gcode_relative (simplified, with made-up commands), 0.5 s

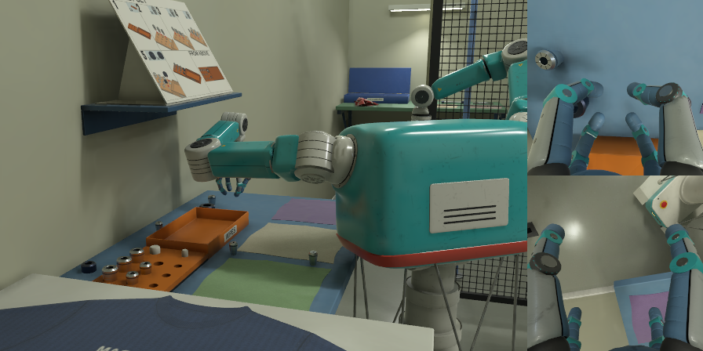R 434 -213 142, 0 0 -100, 0 100 0, 126, tips 0 -73 123, 72 0 123, 0 72 123, -72 0 123. L 567 358 69, 11 1 -99, 18 -98 1, 39, tips 0 27 123, 26 0 123, 0 -26 123, -27 0 123. Base. Camera -1064 709 488, 94 -26 -22, -27 -96 -1

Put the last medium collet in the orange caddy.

T2 G91 G1 X11.5 Y7.3 Z-0.9 A0.0 B0.0 C0.0 S39.4
M100 (base) 1.2 0.0 0.0
